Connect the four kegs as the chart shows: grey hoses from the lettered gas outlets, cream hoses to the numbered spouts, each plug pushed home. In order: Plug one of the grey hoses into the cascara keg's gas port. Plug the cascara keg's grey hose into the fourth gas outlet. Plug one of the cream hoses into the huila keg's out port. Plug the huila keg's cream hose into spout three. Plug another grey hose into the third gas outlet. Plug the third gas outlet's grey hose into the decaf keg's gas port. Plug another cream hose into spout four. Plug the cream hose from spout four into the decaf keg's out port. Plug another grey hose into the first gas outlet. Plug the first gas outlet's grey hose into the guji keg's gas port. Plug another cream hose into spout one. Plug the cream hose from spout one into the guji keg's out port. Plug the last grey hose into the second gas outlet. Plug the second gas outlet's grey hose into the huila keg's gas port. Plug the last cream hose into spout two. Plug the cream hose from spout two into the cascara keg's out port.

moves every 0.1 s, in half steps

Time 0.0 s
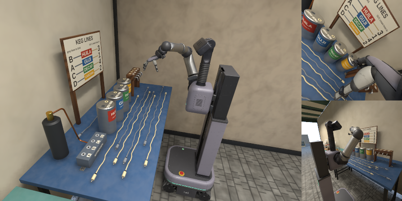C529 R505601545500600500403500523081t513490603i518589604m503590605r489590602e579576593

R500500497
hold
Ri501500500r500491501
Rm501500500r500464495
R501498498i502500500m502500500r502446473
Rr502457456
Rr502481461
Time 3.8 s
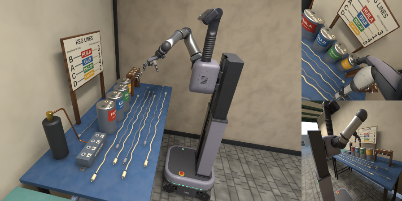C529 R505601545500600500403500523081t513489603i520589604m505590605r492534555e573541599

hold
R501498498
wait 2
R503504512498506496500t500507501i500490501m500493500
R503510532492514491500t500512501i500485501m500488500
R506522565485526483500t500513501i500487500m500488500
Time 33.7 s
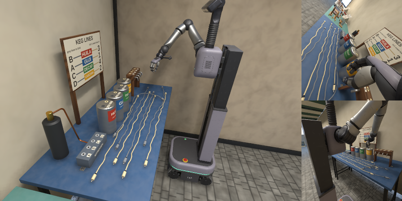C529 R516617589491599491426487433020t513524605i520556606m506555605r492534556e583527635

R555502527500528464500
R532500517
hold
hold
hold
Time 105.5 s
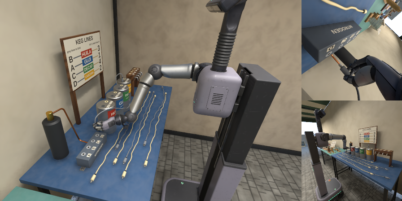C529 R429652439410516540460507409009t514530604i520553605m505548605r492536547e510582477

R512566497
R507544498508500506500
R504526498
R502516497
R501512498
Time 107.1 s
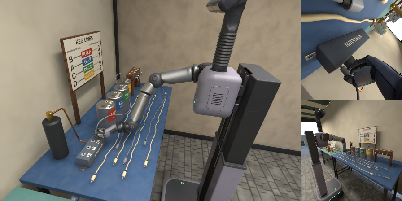C529 R429661439409510541460509409009t514529604i520553605m505548605r492536547e511593472

R502530507480502507500
R504532508480502507500i499491497
R504532505482502504500
R505534504486502502500
R504534505488500499500
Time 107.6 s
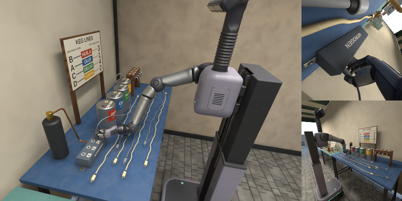C529 R429663439409508541458495409009t512530604i520553605m505549605r492536547e513599471

R505534506
R504532508496500495500
hold
hold
hold
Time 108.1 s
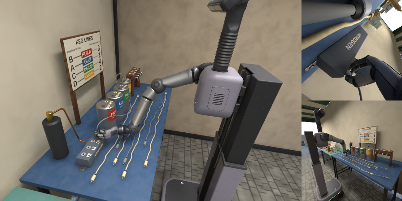C529 R430664439409509541459491409009t510531604i520554605m505551605r492536547e514601471

R503510500513500490500
R502498494525498484500
R502490491529498482500
R502488494527496485500
Rt502511496i499493498m499494497r500500502
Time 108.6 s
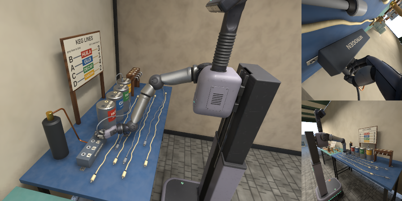C529 R429663439409511541460507409009t513530604i520554605m506550605r492536547e512595472

R504492498t500499499i499499499m499502499r500498505
Rt499492500i500503500m500507500r500497506
Rt499491501i500504500m500508501r500498506
Rt499492501m500506501r500500504
Rt499496500r500501503
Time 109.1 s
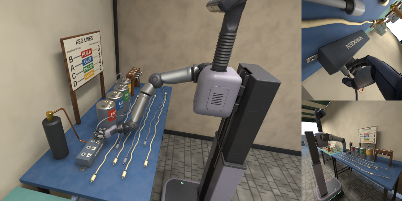C529 R430662438409511540461510409024t513521605i520558605m505557606r492533555e511593472

Rt500499500
hold
R511498496
R522496491i500499500e500498507
R538488484e497488510
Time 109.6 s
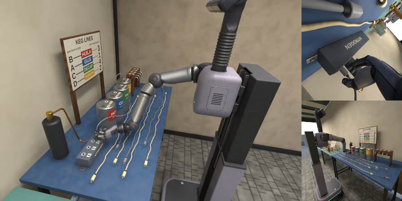C529 R431662438409511540461509409025t513521605i520558605m505558606r492534556e511593472

R554476476e495476514
R566456470e492456517
R574438469e493442525
R568432471
R557438475
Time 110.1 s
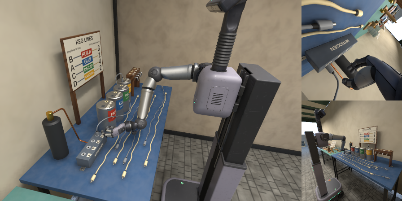C529 R443653432409511540461510409024t513521605i520557605m505558606r492534556e510585476

R538458484
hold
hold
hold
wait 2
R504492498496500492500t500503499i500498499m500498499
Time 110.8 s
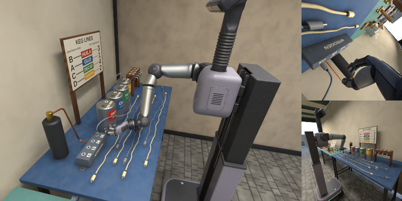C529 R447649431409511540460509409024t513521605i520557605m505558606r492534556e510581477

R508486499488498483500t501509498i499495499m500495498r500500498
R513472500477496467500t500504499i500498499m500498499r500500499
R519460502467494452500t500508498i499497499m500497499r500500498
R522450501456492439500t501512496i499494498m500494498r500500498e526418575
R524444501452490431500t501513496r500500498e535418582
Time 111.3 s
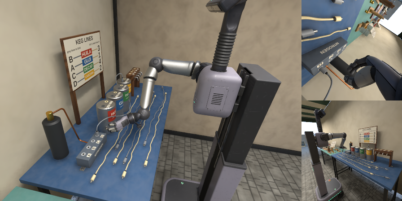C529 R449645431413536534464503407009t513531602i519552604m505552604r492534554e512571484

R524442501449490428500t499492503i501503502m500503502r500500502
R526440499448490427500
R526440499446492429500t499488503
R526442499447496431500
R523446500449510438500
